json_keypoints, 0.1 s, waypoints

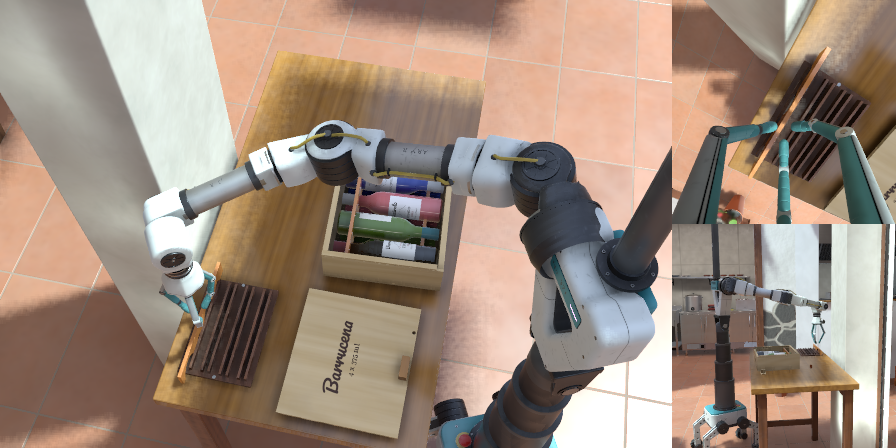R 682 -318 87, 0 0 -100, -91 41 0, 25, tips 0 -19 200, 16 10 200, -16 9 200. Base. Camera 480 450 1611, -8 -52 -85, -98 19 -3
{"arm": {"points": [682.6, -318.2, 207.2, 702.7, -326.9, 87.1, 661.9, -308.8, 87.3], "thumb": [0.0, -18.9, 199.8], "index": [16.0, 9.6, 199.6], "middle": [-16.2, 9.0, 199.9]}, "base": [0.0, 0.0, 0.000]}

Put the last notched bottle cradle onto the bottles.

{"arm": {"points": [682.1, -318.6, 192.2, 702.9, -326.9, 72.2, 661.7, -308.8, 72.2], "thumb": [0.0, -19.1, 199.8], "index": [16.3, 9.7, 199.7], "middle": [-16.5, 9.1, 200.0]}, "base": [0.4, 0.1, 0.000]}
